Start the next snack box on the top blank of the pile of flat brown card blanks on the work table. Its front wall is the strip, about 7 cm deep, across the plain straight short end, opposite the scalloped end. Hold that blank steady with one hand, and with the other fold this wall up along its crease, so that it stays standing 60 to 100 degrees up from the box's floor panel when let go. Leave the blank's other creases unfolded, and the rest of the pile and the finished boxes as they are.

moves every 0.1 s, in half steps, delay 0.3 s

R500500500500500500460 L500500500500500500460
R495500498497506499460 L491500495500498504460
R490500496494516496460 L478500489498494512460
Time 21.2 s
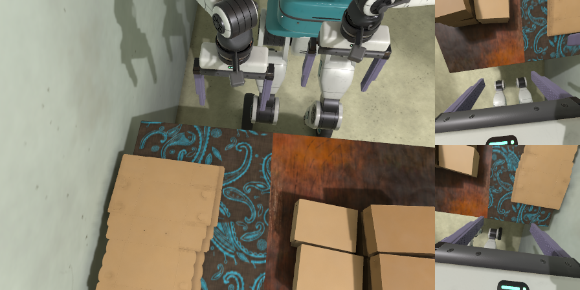C563 R505684370500600500401500512128e469628436 L564683382500600500401500512128e636627402

R480502493491524493460 L461502479497490519460
R472504490487530490460 L445504470495490524460
R467506487487532488460 L435504468495488524460
R465506488487532490473 L435504466495488524500
R465506488487532490500 L436506463495488526500
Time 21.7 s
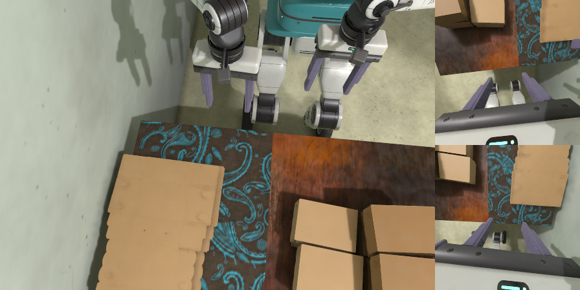C563 R500685368505600492405507531046e465629440 L555684377485599497401485505049e636629401

R467506487487532490500 L436506463493488526500e494514496
R465506488487532490500 L435504466493488526500
R465506488485532491500 L436502465493488526500
R464506486485532491500 L436506465495488526500
R464506486487532490500 L436506463495488526500
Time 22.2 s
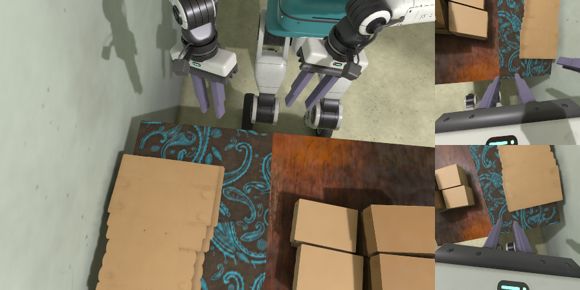C563 R490687365510597477420521556030e456634448 L537685367464593489407463495040e632634399

R462506487487534490500e480512532 L436504463493488526500
R463508489487534490500e481510533 L436504465493488526500
R463506489485532491500 L438504465495486526500
R462508487487532490500 L437504463495486526500
R462508487487532490500 L437504463493488526500
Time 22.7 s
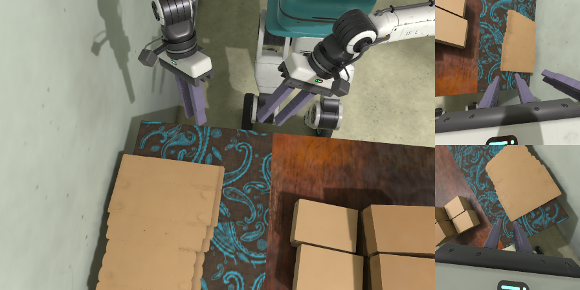C563 R481688362509592462443536574030e450637457 L520687358445581480420442487040e628641397

R462508487487532490500 L438504465493488526500e477522501
R461508490485532491500 L438504465493488526500e473524502
R461508490485532491500 L438504465495488526500e467526505
R461508488487532490500 L439504462495488526500
R461508488487532490500 L439504462493488525500
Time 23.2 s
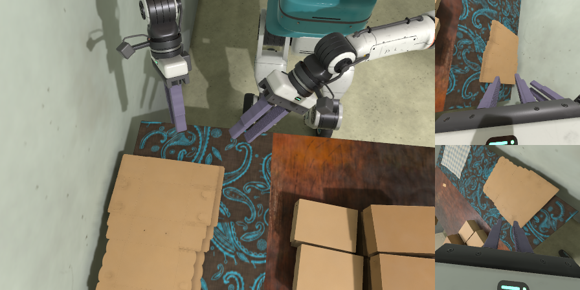C563 R470691358504586449471550582030e446642464 L503688348430565469438424482040e620648397

R461508490487534490500 L443504465493486525500
R464508491485532491500 L446504468495486526500
R471506492488528492500 L456502472495488524500
R478504494491524493500 L469502478495490519500
R488500496494516496500 L482498488496494512500
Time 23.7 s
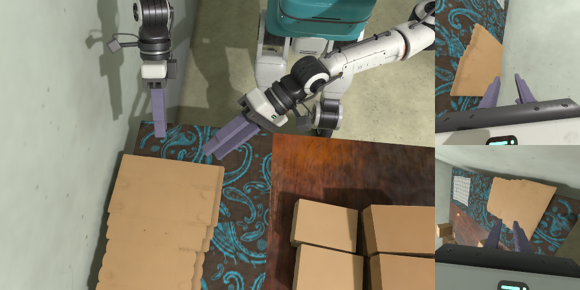C563 R460693355495579439501562579030e444646469 L488689338422546458459411480040e609656400

hold
hold
R500500500
hold
L500502500
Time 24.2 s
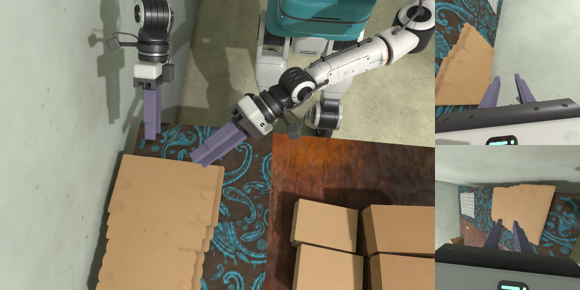C563 R458693355491577437511564576030e444648470 L484689336420539454466408481040e605659402

R500506500e501502502 L500508500e500502500
R500516500e501512502 L500518500e500512500
R500528500e500526500 L500526500e500526500
R500538500e500536500 L500536500e500536500
R500546500e501542502 L500546500e500544500
R500554500e499548503 L500554500e500550500
R502552499e498546501 L500552500e500550500
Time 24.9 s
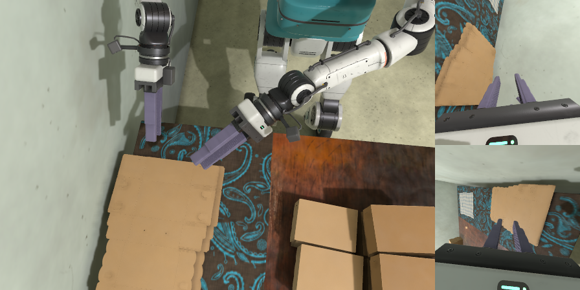C563 R458698355491577437510564576030e444652470 L484693336420539454466408481040e605664402

R500540500e500538500 L500540500e500538500
R500534500e500536500 L500534500e500536500
R500534500e500538500 L500534500e500536500
R500538500e500538500 L500536500e500536500
R500538500e501538502 L500538500e500538500
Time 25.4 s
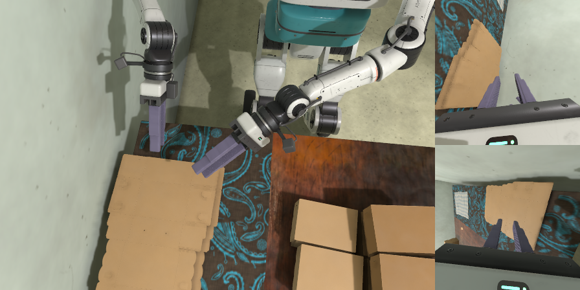C563 R458711355491577436510564576030e444664470 L484707336420539454466408481040e605676402

R500540500e500542500 L500542500e500542500
R500540500e500542500 L500540500e500542500
R500544500e500542500 L500542500e500542500
R500542500e500542500 L500542500e500542500
R500542500e500542500 L500542500e500542500
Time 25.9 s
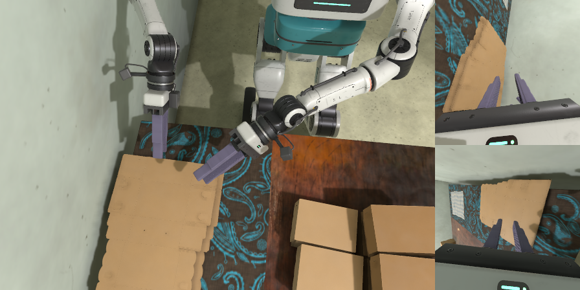C563 R458721355491577437510564576030e444675470 L484717336420539454466408481040e605687402

R500542500e500542500 L500542500e500542500
R500542500e500542500 L500542500e500542500
R500542500e500542500 L500540500e500542500
R500540500e500542500 L500540500e500542500
R500538500e500540500 L500538500e500540500
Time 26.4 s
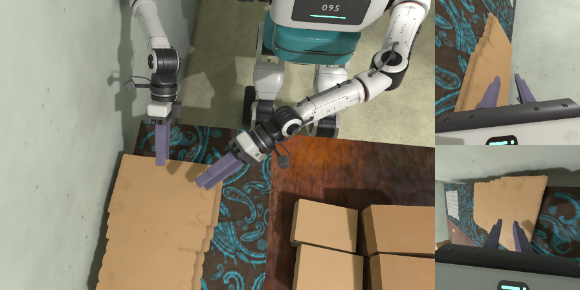C563 R458733355491577437510564576030e444686470 L484728336420539454466408481040e605698402

R500530500e500536500 L500532500e500534500
R500520500e500528500 L500520500e500526500
R500510500 L500508500e503512501
Le500504500
L500502500
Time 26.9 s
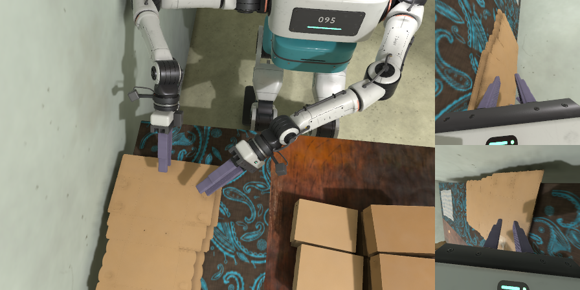C563 R458742355491577437510564576030e444696470 L484738336420539454466408481040e605708402

hold
hold
hold
R500504500
R500508500
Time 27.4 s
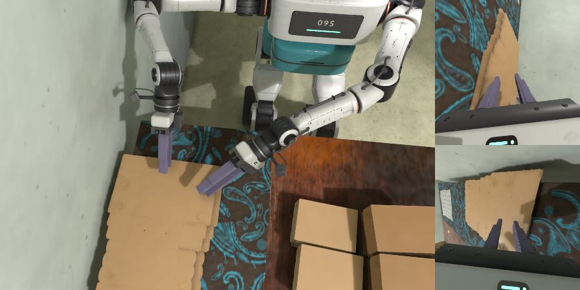C563 R458743355491577437510564576030e444697470 L484739336420539454466408481040e605709402

R500510500
R500510500
R500510500
R500510500
R500510500
R500510500
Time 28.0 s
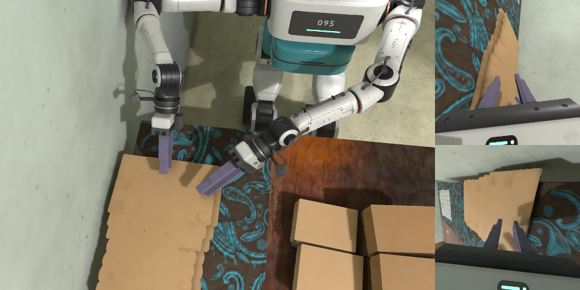C563 R458745355491577437510564576030e444698470 L484739336420539454466408481040e605709402

R500510500
R500508500
R500510500
R500514500
R500500500
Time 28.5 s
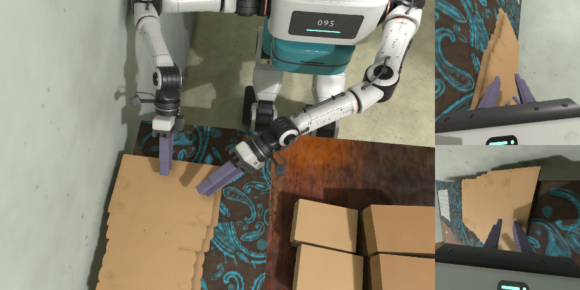C563 R458747355491577436510564576030e444698470 L484739336420539454466408481040e605709402

hold
hold
hold
hold
hold
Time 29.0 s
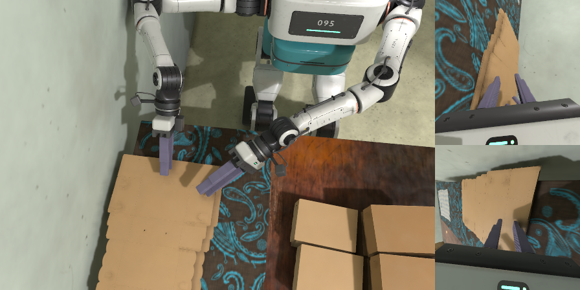C563 R458747355491577437510564576030e444698470 L484739336420539454466408481040e605709402

R500502504
R500502511
R503502518
R504502520
R504502520
R503502518
hold
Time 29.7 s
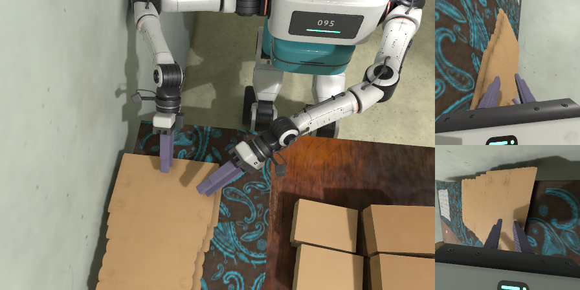C563 R458747358491577436510564576030e443700473 L484739336420539454466408481040e605709402

R499502503
hold
hold
R501496508500498500500 L504512499500498500500
R504490520499496498500 L508524499
R506492536 L506526500500498500500
